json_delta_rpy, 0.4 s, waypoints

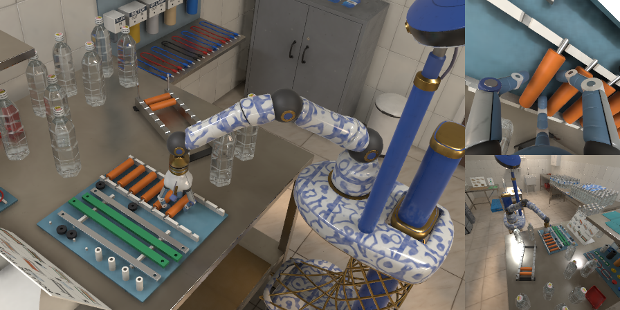R 480 407 31, 0 0 -100, 100 1 0, 51, tips 0 -33 147, 29 17 147, -29 17 147. Base. Camera -206 1242 1200, 39 -65 -66, -81 -58 9

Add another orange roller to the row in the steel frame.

{"arm": {"position": {"x": 0.1, "y": -0.2, "z": 0.7}, "grip": 0.20, "thumb": {"thumb_x": 0.0, "thumb_y": 11.1, "thumb_z": -2.4}, "index": {"index_x": -12.6, "index_y": -7.8, "index_z": -3.5}, "middle": {"middle_x": 12.1, "middle_y": -6.8, "middle_z": -3.1}}, "base": {"forward": 0.0, "left": 0.3, "turn_left": 0.0}}
